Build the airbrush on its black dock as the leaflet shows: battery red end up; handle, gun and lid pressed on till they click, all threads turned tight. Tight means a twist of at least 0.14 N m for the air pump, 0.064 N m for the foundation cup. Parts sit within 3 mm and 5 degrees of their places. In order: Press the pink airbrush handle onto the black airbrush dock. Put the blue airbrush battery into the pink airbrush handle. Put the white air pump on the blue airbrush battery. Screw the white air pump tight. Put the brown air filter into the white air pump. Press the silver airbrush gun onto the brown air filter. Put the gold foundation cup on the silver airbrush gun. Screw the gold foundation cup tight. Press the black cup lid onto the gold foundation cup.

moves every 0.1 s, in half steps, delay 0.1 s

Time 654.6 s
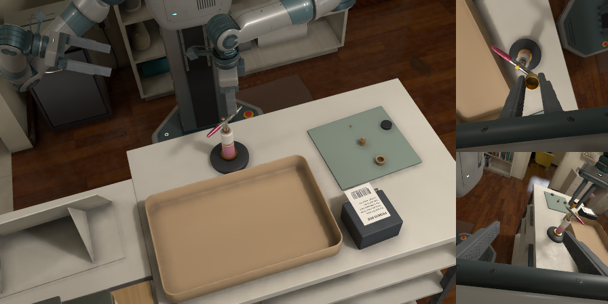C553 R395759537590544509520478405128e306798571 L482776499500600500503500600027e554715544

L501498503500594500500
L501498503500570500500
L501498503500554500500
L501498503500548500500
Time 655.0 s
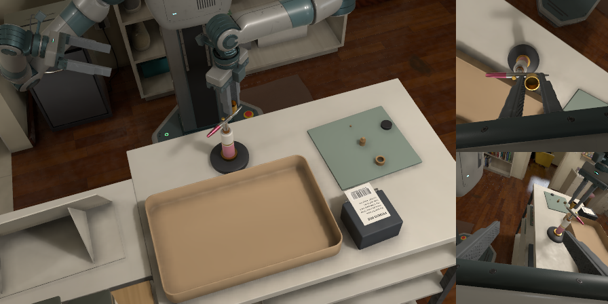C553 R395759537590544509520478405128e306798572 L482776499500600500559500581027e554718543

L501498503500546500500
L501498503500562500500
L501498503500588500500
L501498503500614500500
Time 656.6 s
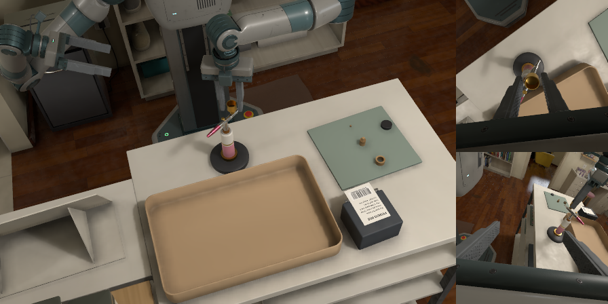C553 R395759537590544509520478405128e306798572 L482776499500600500599500485038e554722542

L503498503500456500500
L501498503500414500500
L501498503500384500500
L501498504500370500500
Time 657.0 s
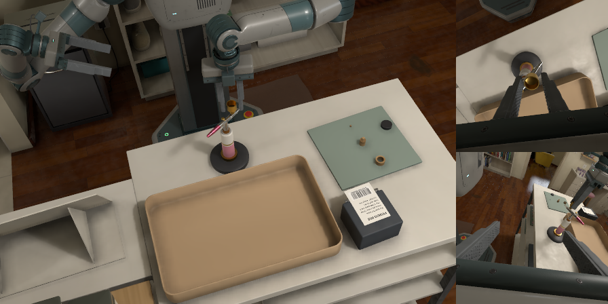C553 R395759537590544509520478405128e306798572 L482776499500600500599500513038e554722542

L501498504499364502500e502476507
L501498503500362500500
L501496503500362500500
L501498503500362500500
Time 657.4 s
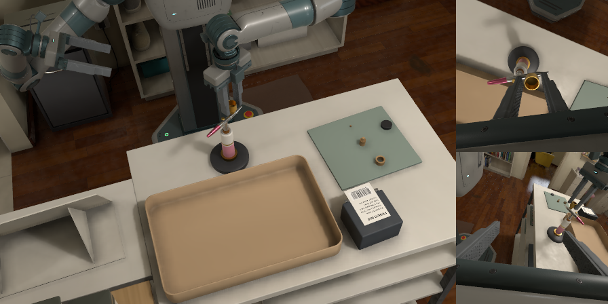C553 R395759537590544509520478405128e306798572 L482776499500600500562500578038e554718543

L501498503500362500500
L503498503500362500500
L503498503500362500500
L503498503500362500500
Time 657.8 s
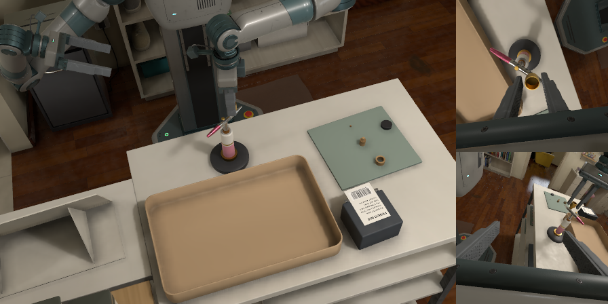C553 R395759537590544509520478405128e306798571 L482776499500600501489499599038e554715544

L501498503498362499500e495472507
L501498503498362499500
L501498504500362500500
L501498503500362500500
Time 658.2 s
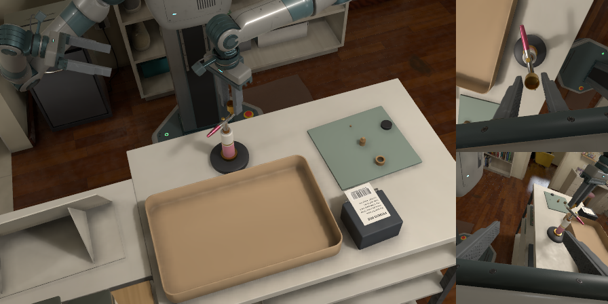C553 R395759537590544509520478405128e306798571 L482776499500600500422500563038e554710545

L501498503500362500500e491468507
L501498503500362500500
L501496503500362500500
L501498503500362500500
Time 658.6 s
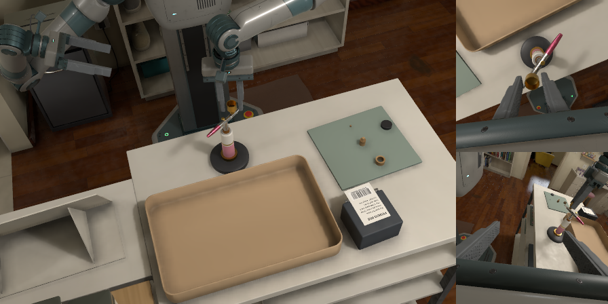C553 R395759537590544509520478405128e306798571 L482776499500600500400500490038e553705547

L501498503500362500500
L501498503500362500500
L501498503500362500500e482460511
L501498503500368500500
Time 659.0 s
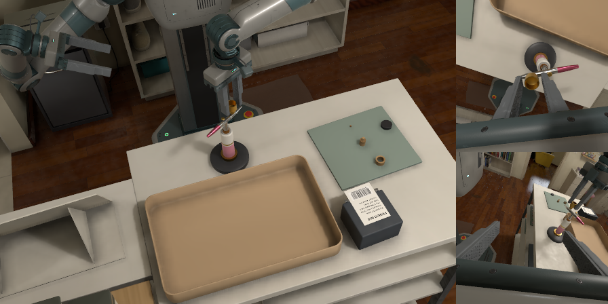C553 R395759537590544509520478405128e306798572 L482776499500600500436500423038e551700548

L503498503500404500500
hold
L503498503500480500500
hold
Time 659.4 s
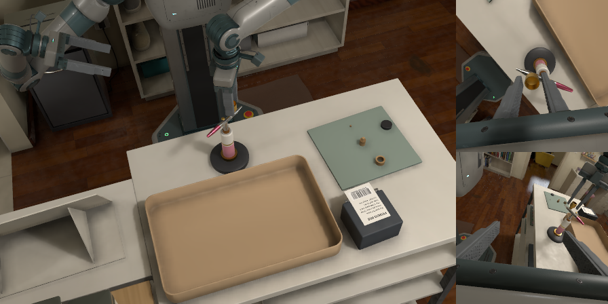C553 R395759537590544509520478405128e306798571 L482776499500600500482500402038e549694550

hold
hold
L501498503500500500462
L501498503
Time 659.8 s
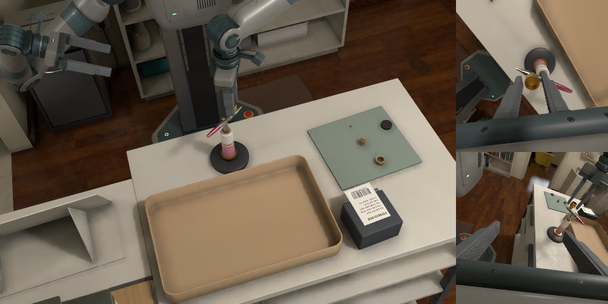C553 R395759537590544509520478405128e306798571 L482776499500600500483500401035e549694550

hold
hold
L501498503500524500500
L501498503500566500500
L501498503500604500500
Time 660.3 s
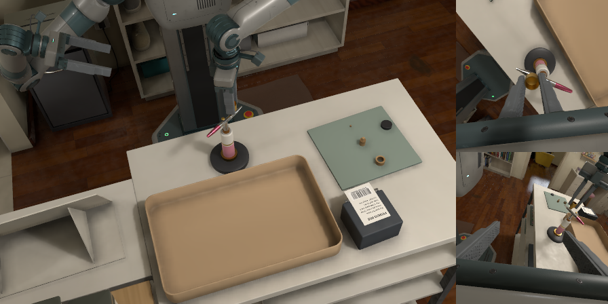C553 R395759537590544509520478405128e306798571 L482776499500600500481500402027e549694550

L501498503497626501500
L501498503499634502500
L501498503499636502500
L501498503499638502500
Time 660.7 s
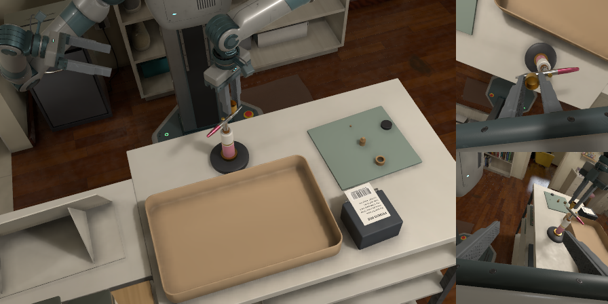C553 R395759537590544509520478405128e306798571 L482776499500600500426500432027e551700548

L501498503499638502500e508534490
L501498504499638502500
L501498504499638502500
L501498504499638502500
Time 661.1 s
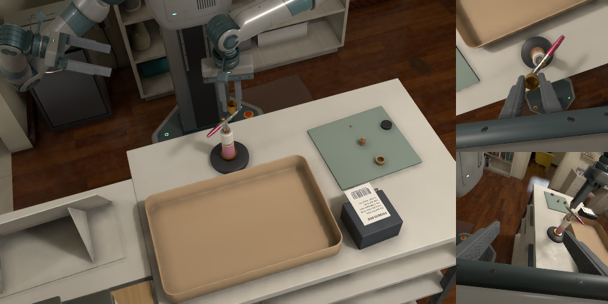C553 R395759537590544509520478405128e306798571 L482776499500600500400500504027e553705547

L501498503499638502500
L501498503499638502500e503530491
L501498503499638502500
L501498503499638502500
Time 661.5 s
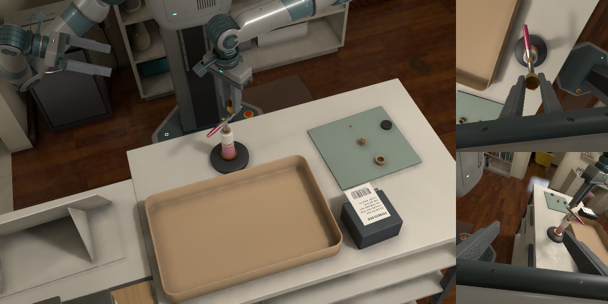C553 R395759537590544509520478405128e306798571 L482776499500600500432500573027e554711545

L501498503500638500500
L501498503500638500500
L501498503500638500500
L501498503500638500500e498522493
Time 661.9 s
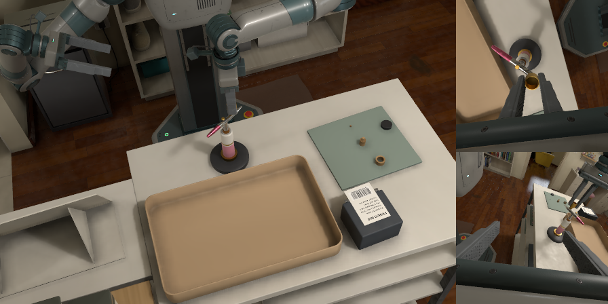C553 R395759537590544509520478405128e306798572 L482776499500600500503500600027e554715544

L501498503500638500500
L501498503500622500500
L501498503500596500500
L501498503500570500500
